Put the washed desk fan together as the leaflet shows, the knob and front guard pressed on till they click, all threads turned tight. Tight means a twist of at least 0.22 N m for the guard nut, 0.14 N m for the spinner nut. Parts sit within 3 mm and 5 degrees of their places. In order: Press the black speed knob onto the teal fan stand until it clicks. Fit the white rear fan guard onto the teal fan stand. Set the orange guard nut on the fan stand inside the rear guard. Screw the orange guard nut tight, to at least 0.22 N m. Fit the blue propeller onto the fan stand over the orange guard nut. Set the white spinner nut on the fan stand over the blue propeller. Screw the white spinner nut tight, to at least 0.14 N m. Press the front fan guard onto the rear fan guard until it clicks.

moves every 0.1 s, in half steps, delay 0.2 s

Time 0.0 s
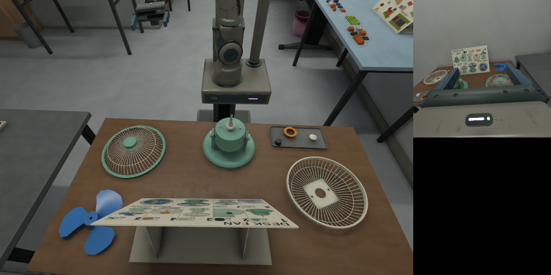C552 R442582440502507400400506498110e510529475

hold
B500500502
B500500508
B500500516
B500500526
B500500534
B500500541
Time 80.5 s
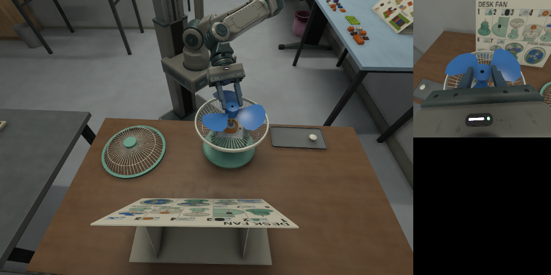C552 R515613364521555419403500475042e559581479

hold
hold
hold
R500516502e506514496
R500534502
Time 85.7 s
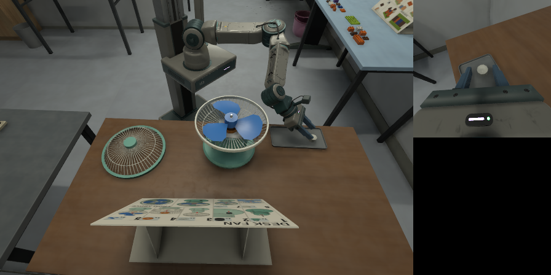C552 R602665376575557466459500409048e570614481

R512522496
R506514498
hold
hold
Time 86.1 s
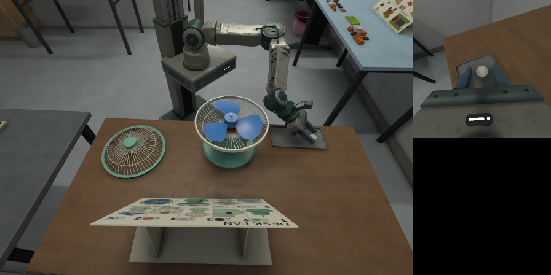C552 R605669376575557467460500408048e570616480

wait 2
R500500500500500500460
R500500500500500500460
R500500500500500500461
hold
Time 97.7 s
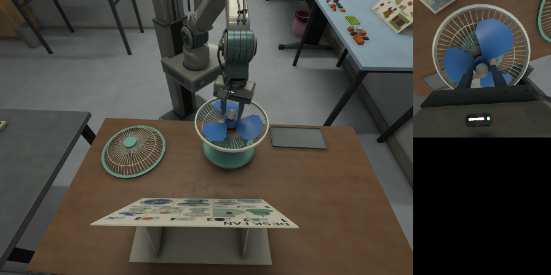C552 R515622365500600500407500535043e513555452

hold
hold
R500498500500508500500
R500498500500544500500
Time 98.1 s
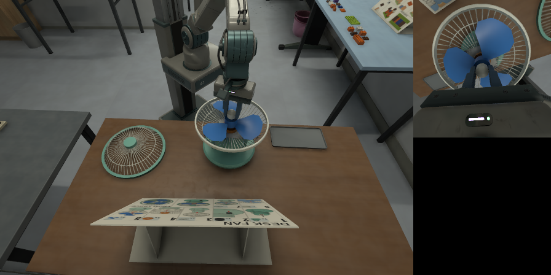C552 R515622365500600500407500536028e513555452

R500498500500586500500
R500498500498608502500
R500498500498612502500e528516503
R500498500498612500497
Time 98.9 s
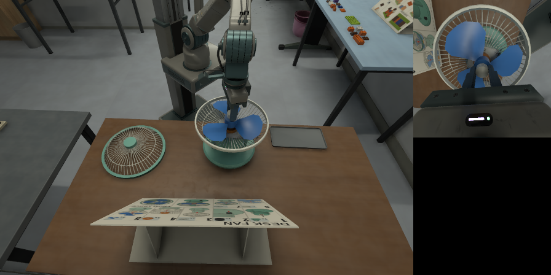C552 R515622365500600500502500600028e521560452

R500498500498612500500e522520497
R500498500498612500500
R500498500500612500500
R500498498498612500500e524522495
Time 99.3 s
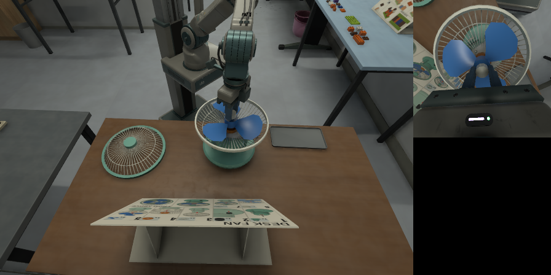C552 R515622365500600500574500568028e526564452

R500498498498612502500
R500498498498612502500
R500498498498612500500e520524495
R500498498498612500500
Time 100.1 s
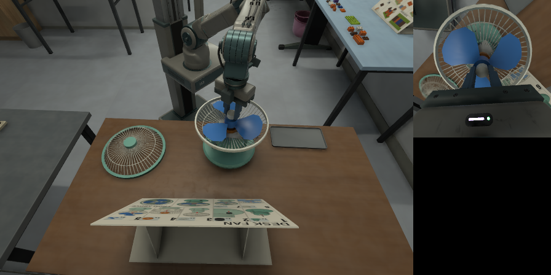C552 R515622365500600500564500423028e534573450

R498498500498610500500e512524492
R498498500498612500500
R498498500498612500500
R498498500498612500500e510522492
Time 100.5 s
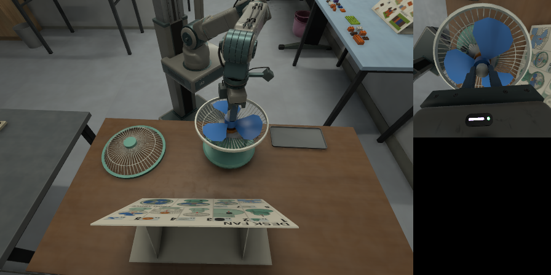C552 R515622365500600500479500402028e537578449

R500498500500612500500
R500498500500612502500e510524492
R500498500498612502500
R500498500498612502500e508520494
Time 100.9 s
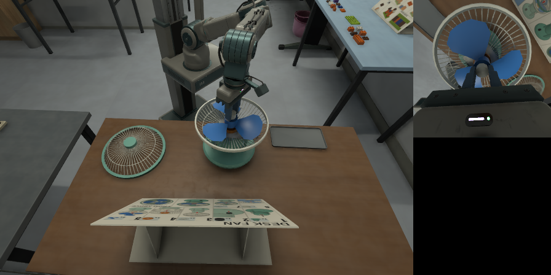C552 R515622365500600500420501440028e539582447

R500498500498604500500
R500498500498568500500
hold
R500498500500504500500
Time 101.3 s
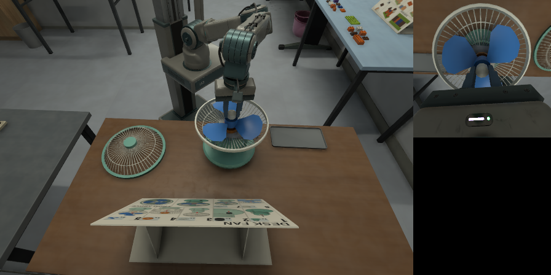C552 R515622365500600500401500511028e540585446

hold
R500498500500500500515
hold
hold
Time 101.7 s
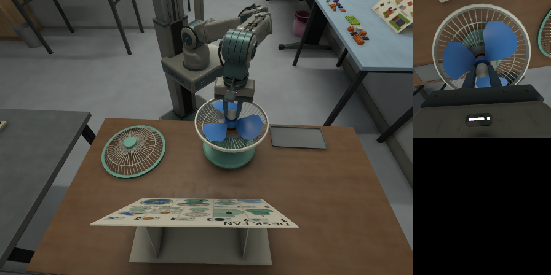C552 R515622365500600500401500516040e540585446

hold
R500500500500492500500
R500500500500454500500e500498500
R500500500500414500500
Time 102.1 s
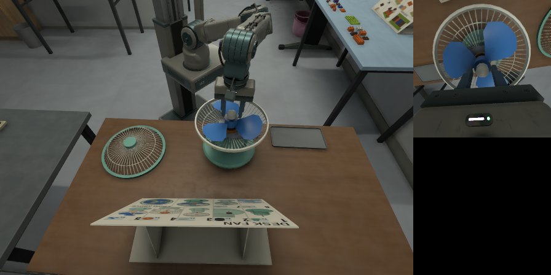C552 R515622365500600500401500514043e540585446

R500500500502394500500e494484506
R500498502502390500500
R500500500502388500500e492482506
R500500500500388500500
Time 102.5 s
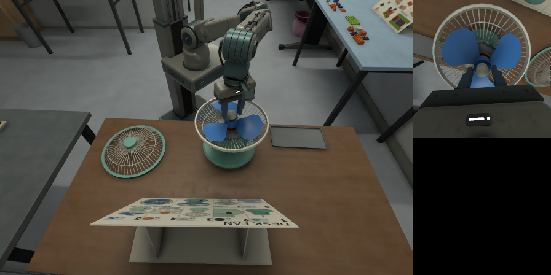C552 R515622365500600500415500448043e539582447

R498500500500388500500e492482506
R500498500500388500500
R500500500502390500500e490480504
R500500500502390500500
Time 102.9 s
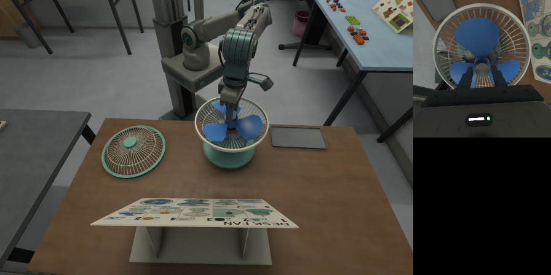C552 R515622365500600500489500401043e537578449

R498500500502388500500e488480506
R500500500500388500500
R500500500500388500500
R500498500502390500500e484478504
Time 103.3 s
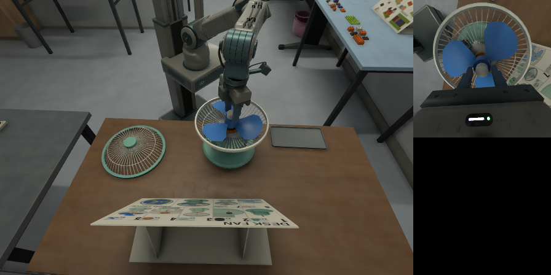C552 R515622365500600500556500417043e535573450

R498498502502390500500
R500502500502388500500e484480504
R500500500502388498500
R500500500502390500500e482482503
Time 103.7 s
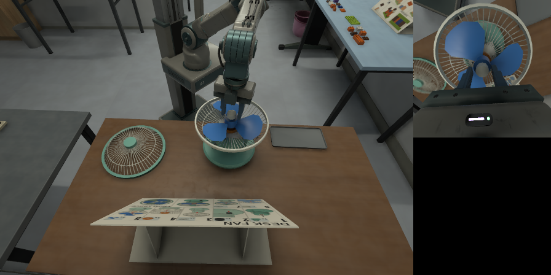C552 R515622365500600500600500494043e531568451

R500498500500390500500
R502500502500388500500
R500500500500388500500e478480503
R498500500502388500500
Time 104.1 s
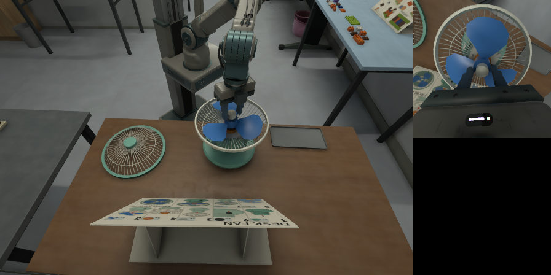C552 R515622365500600500580500560043e526563452

R500500500502388500500e480484501
R500498500500390498500
R500500500500390500500
R500500500500388500500e478486501
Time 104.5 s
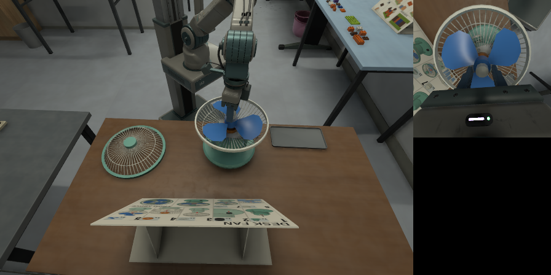C552 R515622365500600500512500599043e522560452

R500500500502388500500
R500500500502396500500
R500500500500434498500
R500500500
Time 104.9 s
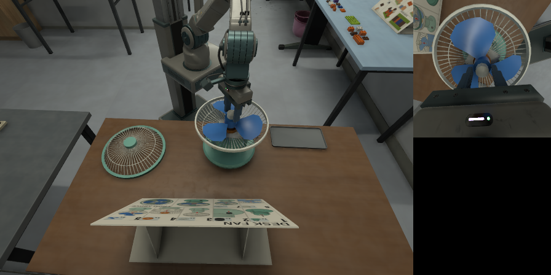C552 R515622365500600500433500574043e517557452

R500500500500496500500
R500500500
R500500500500500500483
hold
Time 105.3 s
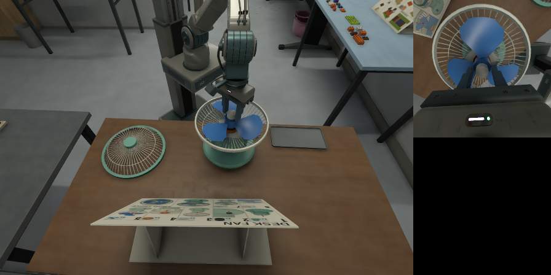C552 R515622365500600500429500571043e516556452

hold
hold
R500500500500508500497
R500500500500546500500e516508502
R500500500500586500500
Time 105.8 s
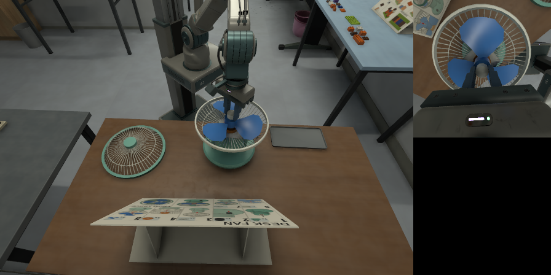C552 R515622365500600500430500571028e516556452

R500500500498606502500
R500500500498612502500e526516501
R500500500500612500500
R500500500500612500500e526520499
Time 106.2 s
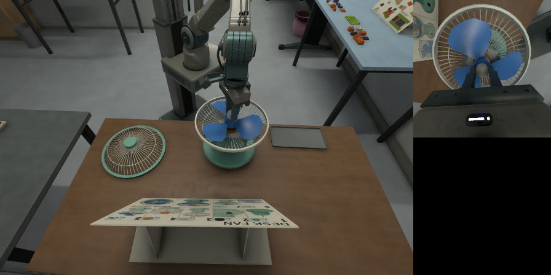C552 R515622365500600500483500598028e520559452

R500500500498610502500
R500500500498610502500
R500498500498612500500e524520497
R500498500498612500500
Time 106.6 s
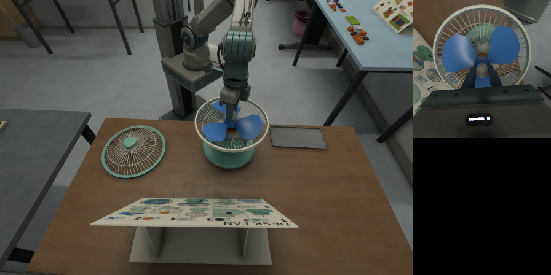C552 R515622365500600500559500581028e525563452

R500498498498612500500
R500498498498612500500e522524495
R500498498498612502500
R500498498498610502500
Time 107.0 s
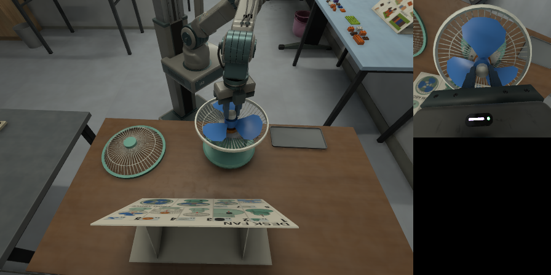C552 R515622365500600500599500512028e530567451

R500498498498610500500e518524495
R500498498498612500500
R500498500498612502500
R500498500498612500500e518524493
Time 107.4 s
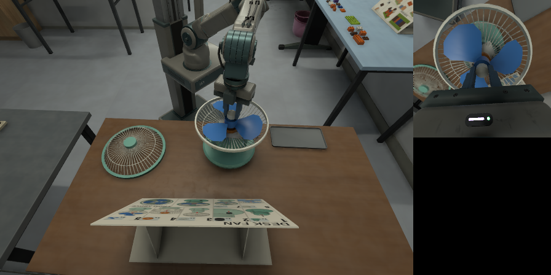C552 R515622365500600500571500430028e534572450

R498498500498612500500
R498498500500612500500
R498498500500610500500e510522492
R498498500498610502500
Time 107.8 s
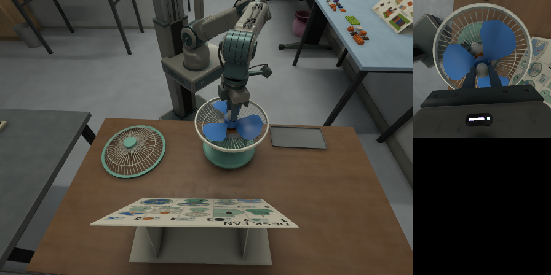C552 R515622365500600500508500400028e537577449

R500498500498612502500
R500498500498612500500e510524494
R500498500498612500500
R500498500500612502500
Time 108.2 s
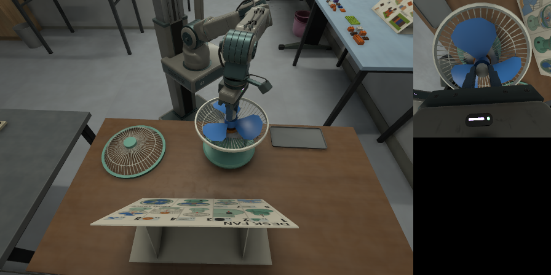C552 R515622365500600500434500425028e539581448

R500498500500612502500e506520494
R500498500498604500500
R500498500498566500500
hold
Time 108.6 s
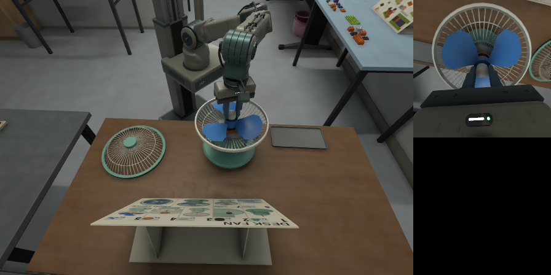C552 R515622365500600501400500496028e540585446

R500498500500504502500
hold
R500498500500500500500
R500498500500500500515
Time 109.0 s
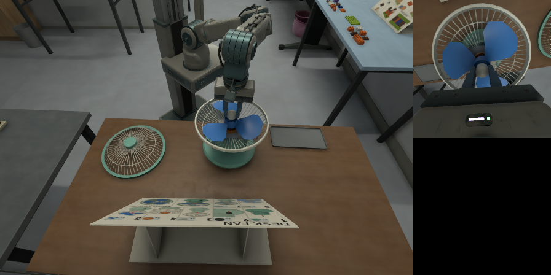C552 R515622365500600500401500516028e540586446

hold
hold
hold
R500500500500492500500
